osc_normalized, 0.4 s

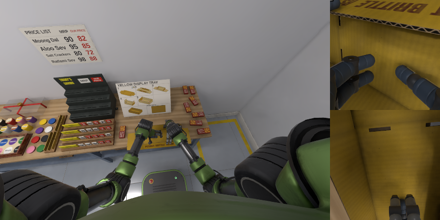R 449 -69 54, 9 14 -99, -100 3 -8, 126, tips 0 -89 136, 12 92 135, -12 91 136. L 429 5 30, 2 -56 -83, 0 83 -56, 26, tips 0 22 146, 12 -21 147, -12 -21 147. Base. Camera 97 -9 945, 52 -6 -85, -12 -99 0

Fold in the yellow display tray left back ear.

[-0.098, 0.002, -0.041, 0.001, 0.060, 0.002, -1.00, 0.000, 0.000, 0.000, 0.000, -0.033, 0.022, 0.000, -0.017, 0.012, 0.000, 0.000, 0.000, 0.000, 0.000, 0.000, 0.16, 0.000, 0.000, 0.000, 0.000, 0.000, 0.000, 0.000, 0.000, 0.000, 0.000, 0.000, 0.000]
